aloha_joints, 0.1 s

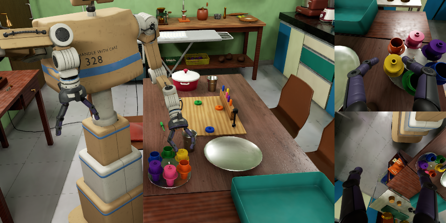R joints 116 43 -101 129 -84 19 85, 309 -269 361, 0 0 -100, 0 100 0, 126, tips 0 -74 146, 0 74 147. L joints -6 16 -22 100 -12 -34 104, 421 145 110, 70 -37 -61, -47 -88 0, 54, tips 0 36 146, 0 -35 146. Torso joints 615. Base. Camera 1178 -628 882, -65 59 -48, 68 74 -2
[-0.108, 0.276, -0.392, 1.750, -0.206, -0.595, 1.818, 0.43, 0.000, 0.036, 0.146, 0.000, -0.035, 0.146, 2.030, 0.754, -1.762, 2.244, -1.462, 0.335, 1.477, 1.00, 0.000, -0.074, 0.146, 0.000, 0.074, 0.147, 0.615, 0.000, 0.000, 0.000]

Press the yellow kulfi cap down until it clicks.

[-0.084, 0.315, -0.344, 1.747, -0.289, -0.586, 1.883, 0.43, 0.000, 0.036, 0.146, 0.000, -0.035, 0.146, 2.030, 0.754, -1.762, 2.244, -1.462, 0.335, 1.477, 1.00, 0.000, -0.074, 0.146, 0.000, 0.074, 0.147, 0.615, 0.000, 0.000, 0.000]
